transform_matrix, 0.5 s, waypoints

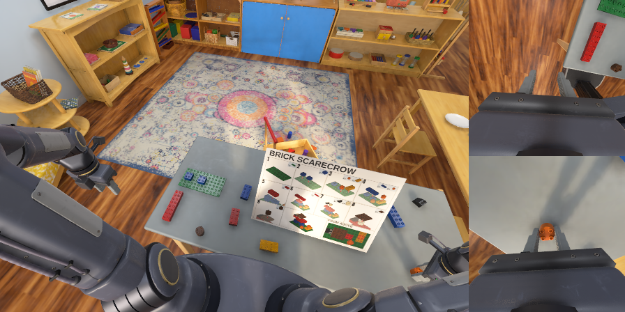R 271 -558 19, 0 0 -100, 76 -65 0, 30. L 279 486 187, 0 1 -100, 2 -100 -1, 45. Base. Camera 46 15 769, 61 13 -78, 20 -98 0
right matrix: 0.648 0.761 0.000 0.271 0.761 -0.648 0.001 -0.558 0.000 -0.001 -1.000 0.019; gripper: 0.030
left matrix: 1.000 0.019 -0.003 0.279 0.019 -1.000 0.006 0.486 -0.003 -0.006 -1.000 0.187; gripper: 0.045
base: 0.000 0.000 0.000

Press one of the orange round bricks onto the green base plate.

right matrix: 0.639 0.769 -0.002 0.270 0.769 -0.639 0.002 -0.542 0.000 -0.002 -1.000 0.045; gripper: 0.017
left matrix: 1.000 0.019 -0.003 0.279 0.019 -1.000 0.006 0.486 -0.002 -0.006 -1.000 0.187
